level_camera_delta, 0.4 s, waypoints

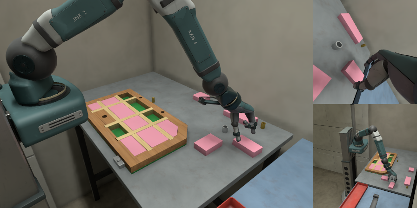R 291 461 604, 17 94 -30, 86 1 52, 40, tips 15 9 125, 15 84 126, 7 43 74. Base. Camera 524, -2 48 88, 100 5 0

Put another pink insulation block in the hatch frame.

R509507497499500498501t500499500i500500500m500500500
